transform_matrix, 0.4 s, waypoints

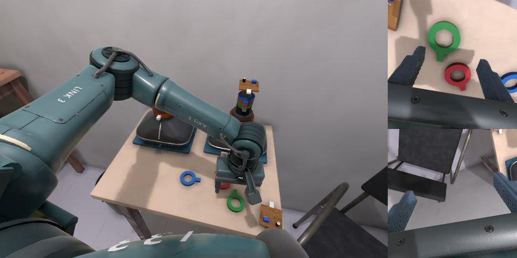R 398 -316 473, 0 0 -100, 0 100 0, 110. L 376 27 55, -1 1 -100, -26 96 1, 74. Base. Head 23 44. Camera 105 32 537, 66 28 -69, 39 -92 0
right matrix: -1.000 0.000 -0.001 0.398 0.000 1.000 0.000 -0.316 0.001 0.000 -1.000 0.473; gripper: 0.110
left matrix: -0.964 -0.264 -0.005 0.376 -0.264 0.964 0.007 0.027 0.003 0.008 -1.000 0.055; gripper: 0.074
base: 0.000 0.000 0.000
head: 0.401 0.768

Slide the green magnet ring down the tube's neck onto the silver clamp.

right matrix: -1.000 0.000 0.000 0.397 0.000 1.000 0.000 -0.316 0.000 0.000 -1.000 0.473
left matrix: -0.965 -0.261 -0.007 0.366 -0.261 0.965 0.002 0.008 0.006 0.004 -1.000 0.044
